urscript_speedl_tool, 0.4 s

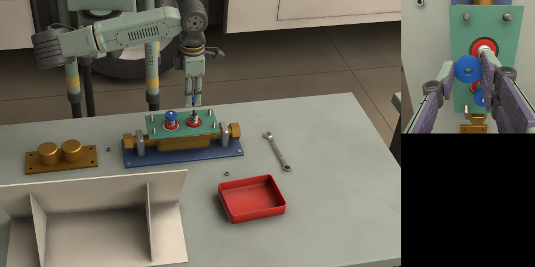R 3 963 1291, 0 100 0, 20 0 -98, 30. Base. Camera 1130, 2 65 76, 100 -3 0

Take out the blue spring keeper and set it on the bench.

speedl(in_tool([-0.023, -0.147, 0.123, 0.00, 0.00, 0.00]), a=5)
rq_move(208)
set_base([0.000, 0.000, 0.000])
